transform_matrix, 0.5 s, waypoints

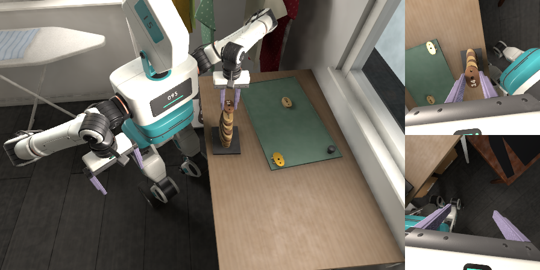R 320 -339 1092, 0 0 -100, 0 -100 0, 128. L 305 164 1052, 0 0 -100, -64 -77 0, 41. Base. Camera 807 -398 1866, -46 38 -80, 66 75 -2
right matrix: 1.000 0.000 0.000 0.320 0.000 -1.000 0.002 -0.339 0.000 -0.002 -1.000 1.092; gripper: 0.128
left matrix: 0.770 -0.638 0.002 0.305 -0.638 -0.770 0.001 0.164 0.001 -0.002 -1.000 1.052; gripper: 0.041
base: 0.000 0.000 0.000

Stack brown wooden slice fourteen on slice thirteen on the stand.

right matrix: 1.000 0.001 0.001 0.321 0.001 -1.000 0.001 -0.339 0.001 -0.001 -1.000 1.092
left matrix: 0.769 -0.640 -0.004 0.305 -0.640 -0.769 0.005 0.164 -0.006 -0.001 -1.000 1.026; gripper: 0.028
